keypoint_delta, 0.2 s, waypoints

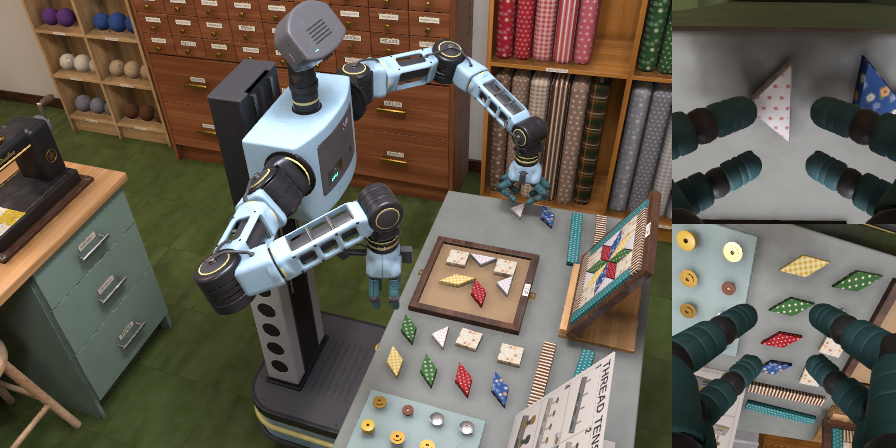R 4 987 945, 0 100 0, 12 0 99, 30, tips 19 -23 131, 19 23 131, -19 23 131, -19 -23 131. L 390 1209 1471, 0 100 0, 93 0 -38, 26, tips 19 21 109, 19 -21 109, -19 -21 109, -19 21 109. Base. Camera 1250, -6 64 76, 100 10 0

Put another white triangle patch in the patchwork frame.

R500500500499500496500500505t500500500i500500500m500500500r500500500 L495516499t500500500i500500500m500500500r500500500 B500500500
